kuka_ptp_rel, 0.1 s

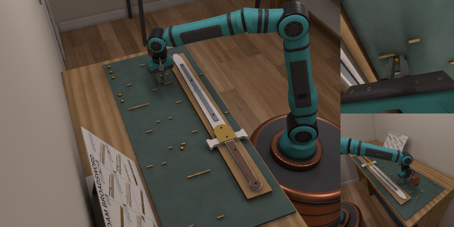R joints 17 9 97 0 74 62, 710 -195 23, 0 0 -100, 98 19 0, 15. Base. Camera 812 1183 1167, -7 -71 -70, -99 15 -5

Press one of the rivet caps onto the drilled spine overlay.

GRIP(0.2)
